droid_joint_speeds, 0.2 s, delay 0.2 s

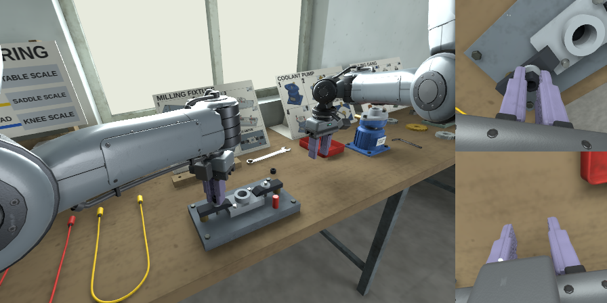R joints -23 -5 27 108 -53 -82 26, 251 -329 64, 1 0 -100, 1 -100 0, 40. L joints -13 17 -60 109 59 -86 132, 191 66 81, 0 0 -100, -76 -65 1, 16. Torso joints 639. Base. Camera -206 190 414, 82 -34 -46, -42 -91 -7

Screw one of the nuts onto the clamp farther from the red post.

[0.00, 0.00, 0.00, 0.00, 0.00, 0.00, 0.00, 0.58, -0.08, 0.09, 0.19, 0.08, -0.96, 0.00, -1.35, 1.00, 0.000, 0.000, 0.000, 0.00]
